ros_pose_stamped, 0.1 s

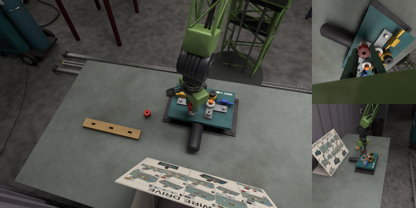R 842 187 950, 0 0 -100, -34 -94 0, 30. Base. Camera 1200 421 1648, -34 -42 -84, -67 73 -10
pose: {position: {x: 0.8425, y: 0.1873, z: 0.9498}, orientation: {x: -0.985, y: 0.174, z: -0.001, w: 0.001}}
gripper: {position: 0.0304}
base: {forward: 0.0000, left: 0.0000, turn_left: 0.000}

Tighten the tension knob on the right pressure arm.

pose: {position: {x: 0.8419, y: 0.1866, z: 0.9493}, orientation: {x: -0.941, y: 0.338, z: -0.001, w: 0.001}}
gripper: {position: 0.0187}
base: {forward: -0.0001, left: 0.0002, turn_left: 0.000}
